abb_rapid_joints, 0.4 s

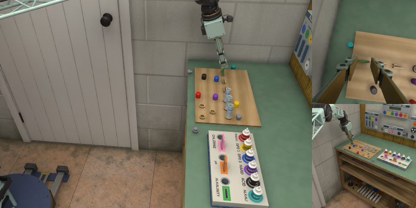R joints -32 77 36 -13 50 38, 1076 577 87, 34 1 -94, 2 -100 0, 44. Torso joints 221. Camera 887 -667 821, -9 76 -64, 99 11 0
MoveAbsJ [-31.7,77.3,35.7,-12.9,50.3,37.6], vmax, fine, tool0;
g_MoveTo 44.2;
Set_torso [221.0];

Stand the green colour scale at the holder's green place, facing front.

MoveAbsJ [-31.7,77.5,35.7,-12.9,50.1,37.7], vmax, fine, tool0;
g_MoveTo 29.2;
